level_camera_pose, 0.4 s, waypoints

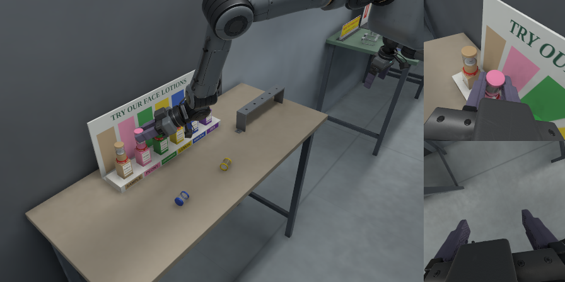R 696 678 1322, -2 98 20, 79 -11 61, 94. L -233 648 890, -90 44 -9, -10 1 100, 29. Base. Camera 1611, 0 60 80, 100 0 0
R674670581498598520579489561094 L442662473410544491490501600029 B500500500

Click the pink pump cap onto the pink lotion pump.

L442663472410544491490501600019
